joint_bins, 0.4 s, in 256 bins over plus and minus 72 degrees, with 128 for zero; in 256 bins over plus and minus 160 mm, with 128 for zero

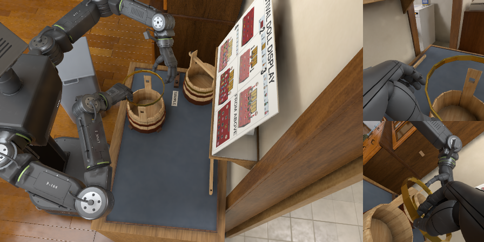R joints 87 24 -77 135 45 -69 54, 372 98 256, 31 25 -92, 44 81 37, 0, tips 14 35 104, 19 47 105, 3 44 106, -11 42 101, -23 41 92. L joints 96 65 -87 96 128 -66 -2, 492 212 256, -37 -41 -84, -77 64 2, 57, tips 11 -5 104, 18 -74 105, 4 -74 105, -11 -74 102, -23 -74 92. Torso joints 618. Base. Camera 571 -463 1183, 2 46 -89, 99 8 6

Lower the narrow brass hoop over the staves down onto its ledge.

130 128 126 128 127 129 130 0 128 128 128 128 128 128 128 128 128 128 128 128 128 128 128 128 128 127 127 128 128 127 176 129 127 129 128 128 129 128 128 128 128 128 128 128 128 128 127 128 128 128
